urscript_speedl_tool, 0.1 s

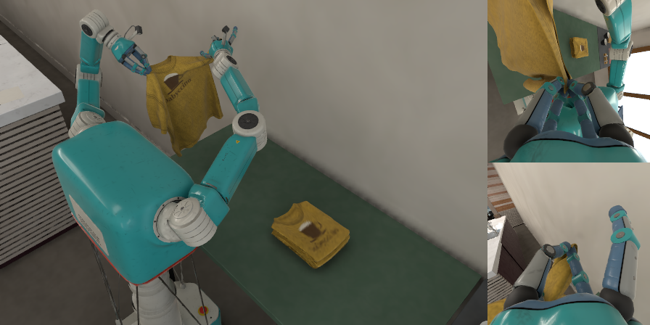R -98 663 1408, -15 3 99, 55 84 6, 0, tips 0 -5 124, 75 0 122, 0 3 127, -75 0 121. L -326 668 1207, 73 63 -27, 66 -74 7, 0, tips 0 5 124, 9 0 126, 0 -7 126, -5 0 124. Base. Camera 1929, -1 67 74, 100 1 0

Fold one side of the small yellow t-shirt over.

speedl(in_tool([-0.035, 0.045, -0.003, 0.00, 0.00, 0.00]), a=5) # right
rq_move(255) # right
set_thumb([0.000, 0.000, 0.000]) # right
set_index([0.000, 0.000, 0.000]) # right
set_middle([0.000, 0.000, 0.000]) # right
set_ring([0.000, 0.000, 0.000]) # right
speedl(in_tool([0.005, -0.009, 0.004, 0.10, -0.10, 0.00]), a=5) # left
rq_move(255) # left
set_thumb([0.000, 0.000, 0.000]) # left
set_index([0.000, 0.000, 0.000]) # left
set_middle([0.000, 0.000, 0.000]) # left
set_ring([0.000, 0.000, 0.000]) # left
set_base([0.000, 0.000, 0.00])
